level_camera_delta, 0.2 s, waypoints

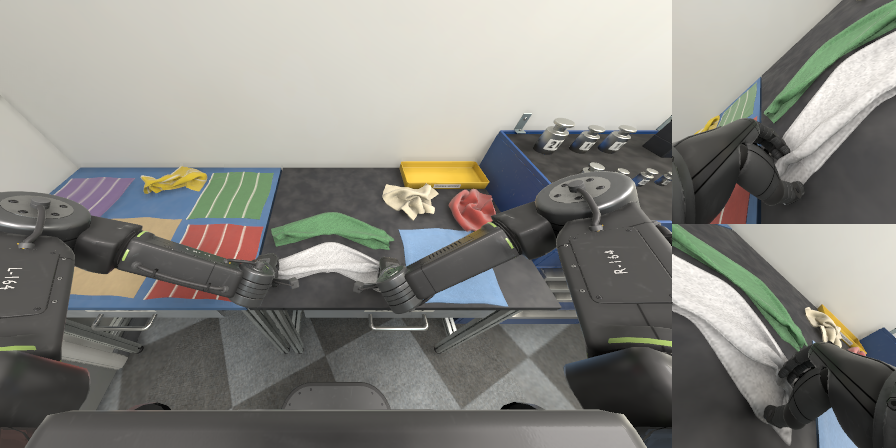R 129 580 283, 1 100 4, 20 -4 98, 37, tips 13 14 104, 18 64 105, 4 64 105, -11 65 102, -24 66 92. L -171 579 293, -1 100 4, 18 4 -98, 37, tips 13 -14 104, 18 -63 105, 3 -66 105, -10 -65 102, -23 -66 91. Base. Head 0 50. Camera 1395, 0 77 64, 100 0 0

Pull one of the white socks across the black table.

R500501500500500500498t500500500i500499501m500497501l499500501 L500502499499500500499t500499501i500501500m500501500r500500500l499500501 B500500500 E501500
